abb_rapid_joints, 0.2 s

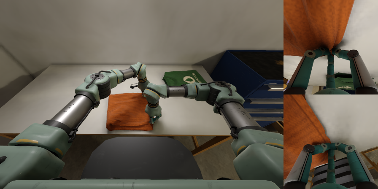R joints 75 22 -94 109 -137 110 14, 399 -75 817, -10 -9 -99, -78 -61 13, 0, tips 0 -8 143, 5 1 141, -6 5 143. L joints 80 -1 -98 43 -105 81 56, 617 -41 815, 0 -22 -98, 80 59 -13, 0, tips 0 10 144, 7 -4 142, -5 -3 142. Torso joints 356. Base. Head 0 48. Camera 105 -1 1389, 67 0 -75, 0 -100 0
T_ROB_R: MoveAbsJ [74.7,22.4,-94.2,108.6,-137.2,110.2,14.0], vmax, fine, tool0;
T_ROB_R: g_MoveTo 0.0;
T_ROB_R: Set_thumb [0.0,-7.8,142.8];
T_ROB_R: Set_index [4.9,1.3,141.3];
T_ROB_R: Set_middle [-6.2,5.3,143.2];
T_ROB_L: MoveAbsJ [79.7,-0.8,-97.9,43.0,-104.9,80.5,56.1], vmax, fine, tool0;
T_ROB_L: g_MoveTo 0.0;
T_ROB_L: Set_thumb [0.0,9.7,143.6];
T_ROB_L: Set_index [6.6,-4.5,142.2];
T_ROB_L: Set_middle [-5.5,-3.1,142.2];
Set_torso [355.8];
Set_base [0.0,0.0,0.0];
Set_head [0.0,47.9];

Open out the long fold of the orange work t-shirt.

T_ROB_R: MoveAbsJ [75.1,22.1,-94.1,108.7,-136.9,110.6,14.1], vmax, fine, tool0;
T_ROB_R: g_MoveTo 10.7;
T_ROB_R: Set_thumb [0.0,6.6,133.9];
T_ROB_R: Set_index [-13.5,-7.6,127.7];
T_ROB_R: Set_middle [14.7,-8.8,126.1];
T_ROB_L: MoveAbsJ [80.2,-0.1,-97.9,44.5,-105.0,80.7,56.8], vmax, fine, tool0;
T_ROB_L: g_MoveTo 8.8;
T_ROB_L: Set_thumb [0.0,-6.5,134.0];
T_ROB_L: Set_index [-12.3,7.1,127.7];
T_ROB_L: Set_middle [14.4,7.9,127.1];
Set_base [0.0,-0.2,0.0];
